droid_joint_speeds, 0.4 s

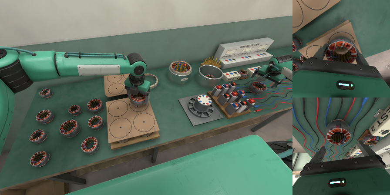R joints 43 82 -52 57 -112 57 -130, 486 -925 85, 19 -46 -87, 93 38 1, 110. L joints 96 6 -103 93 96 -78 48, 519 -89 135, -1 1 -100, -61 -79 0, 87. Torso joints 627. Base. Head -16 50. Camera 130 -25 613, 62 -17 -77, -27 -96 0

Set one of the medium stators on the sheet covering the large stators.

[0.00, 0.00, 0.00, 0.00, 0.00, 0.00, 0.00, 0.00, -0.06, -0.01, -0.05, 0.01, -0.09, 0.06, 0.03, 0.30, 0.000, 0.000, 0.000, 0.000, 0.00, 0.00]
